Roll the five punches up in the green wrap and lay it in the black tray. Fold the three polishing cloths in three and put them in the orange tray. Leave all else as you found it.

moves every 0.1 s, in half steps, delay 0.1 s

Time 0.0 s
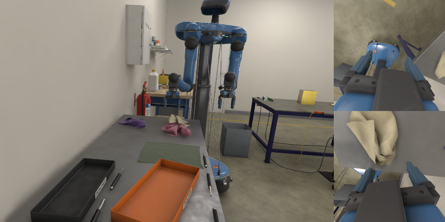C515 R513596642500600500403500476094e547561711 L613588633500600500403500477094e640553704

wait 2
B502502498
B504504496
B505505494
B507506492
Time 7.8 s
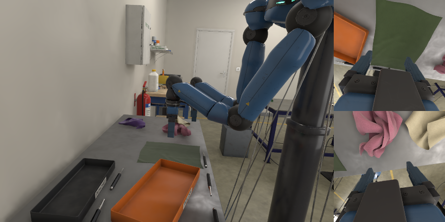C515 R546596578500600500506500600094e602561526 L507588485500600500506500600094e568553439

hold
hold
hold
L503500500500502500460
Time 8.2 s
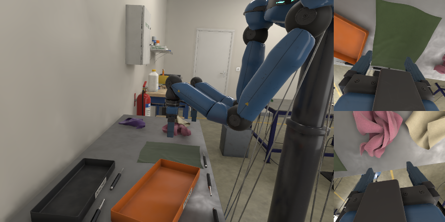C515 R546596578500600500506500600094e601561525 L507588485500600500506500600094e567553438

L504502499500504500460
L507502498500508500460
L510504498500510500500
L514506497500514500460
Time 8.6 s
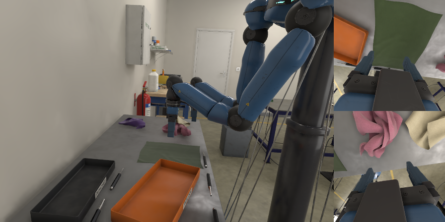C515 R546596578500600500506500600094e601561525 L509589485500600500511500599070e569553438

L517506497500518500460
L520506497500520500500
L523508497500524500500
L524510495500526500500
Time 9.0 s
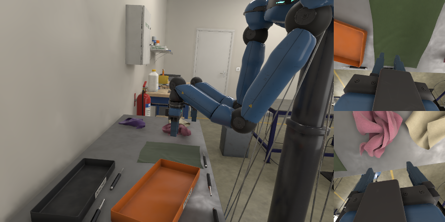C515 R546596578500600500506500600094e601561525 L513591484500600500527500596030e572555436

L524510495500528500500
L527512495500530500500
L530512495500532500500
L532512495500532500500
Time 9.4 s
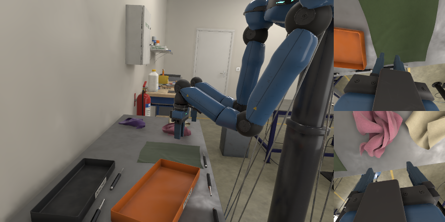C515 R546596578500600500506500600094e601561525 L519593483500600500548500588030e577557433

L532512495500534500500
L531514494499536499500
L531514494499536499500
L534514494500536500500
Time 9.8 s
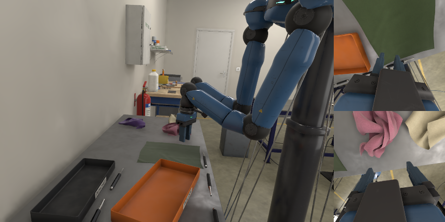C515 R546596578500600500506500600094e601561525 L525596482500600500567500574030e581558431

L535514495500536500500
L534514494500536500500
L532514495500536500500
L532512495500536500500
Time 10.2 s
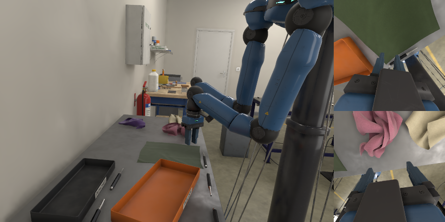C515 R546596578500600500506500600094e601561525 L532599481500600500585500553030e586560427

L531512494500534500500
L531514494500532500500
L530512495500532500500
L528510497500532500500
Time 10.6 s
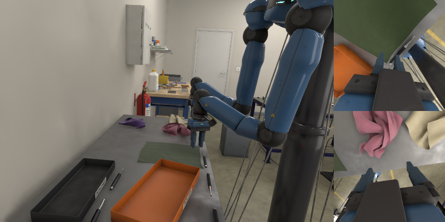C515 R546596578500600500506500600094e601561525 L539602480500600500596500529030e591561422

L527512495500530500500
L524510495501526499500
L523508497501524499500
L520508497500520500500
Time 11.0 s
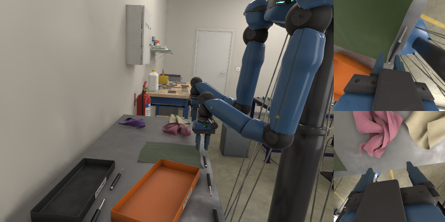C515 R546596578500600500506500600094e601561525 L545604479500600500600500505030e595561418

L517508497500518500500
L514506497500516500500
L513504498500512500500
L508502500500508500500
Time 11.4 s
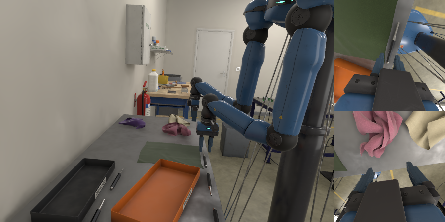C515 R546596578500600500506500600094e601561525 L548606478500600500600500494030e597561416

L504502499500506500500
hold
hold
hold
L500508500
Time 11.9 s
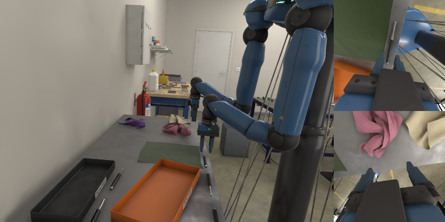C515 R546596578500600500506500600094e601561525 L549606478500600500600500491030e597561416

L500516500
L501528499
L501538499
L500540500
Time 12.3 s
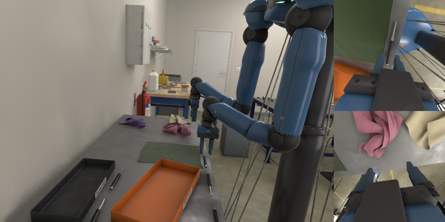C515 R546596578500600500506500600094e601561525 L549610478500600500600500491030e598561415

L500538500500500500500
L500530500
L500522500
hold
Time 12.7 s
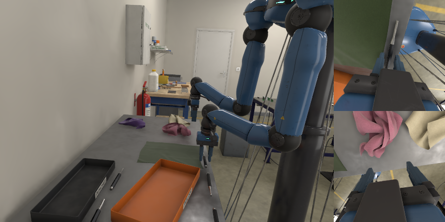C515 R546596578500600500506500600094e601561525 L549618478500600500600500491030e598561415

L500502500
hold
L500500500500500500470
hold
hold
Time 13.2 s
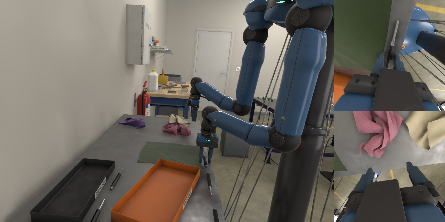C515 R546596578500600500506500600094e601561525 L549619478500600500600500491030e598561415

hold
hold
hold
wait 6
L494484503
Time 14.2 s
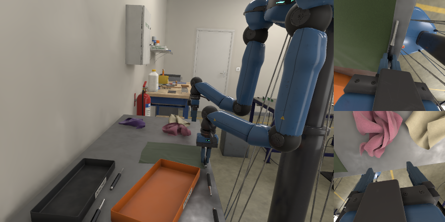C515 R546596578500600500506500600094e601561525 L549619478500600500600500491013e598561415

L487468504
L480460509
L473464513
L462478522
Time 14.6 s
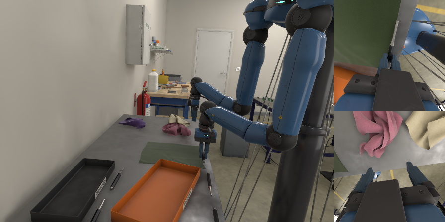C515 R546596578500600500506500600094e601561525 L546613479500600500600500491013e596561417

L451492528
L441498535500498500500
L436502538
L440502534
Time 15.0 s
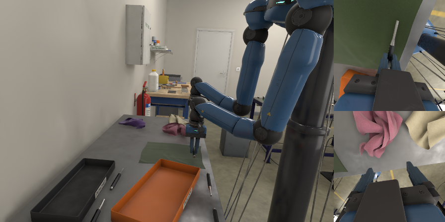C515 R546596578500600500506500600094e601561525 L534611486500600500600500492013e589560425

L450506529
L465526519
L478542509
L490530504
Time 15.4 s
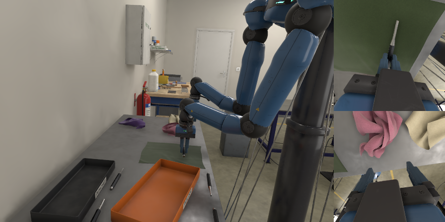C515 R546596578500600500506500600094e601561525 L525616491501600500600499492013e580557434

hold
hold
hold
L504500501
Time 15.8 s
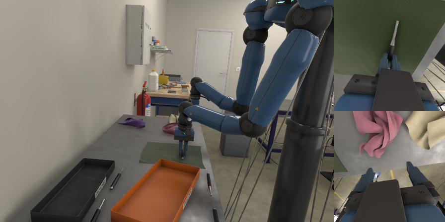C515 R546596578500600500506500600094e601561525 L524618492500600500600500492013e579557434

L507502501
L508502500
L508500500500500500510
L506500500500500500509
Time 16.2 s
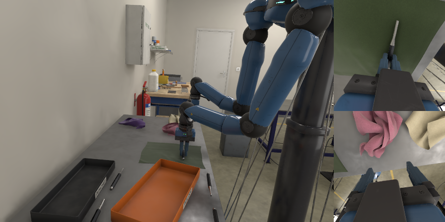C515 R546596578500600500506500600094e601561525 L525619492500600500600500492013e580557434

hold
hold
hold
hold
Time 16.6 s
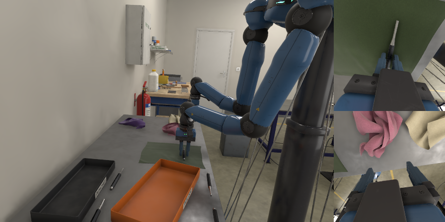C515 R546596578500600500506500600094e601561525 L526619492500600500600500492022e580557434

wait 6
L500480500
L501462499
L500454497
L500454494500500500505
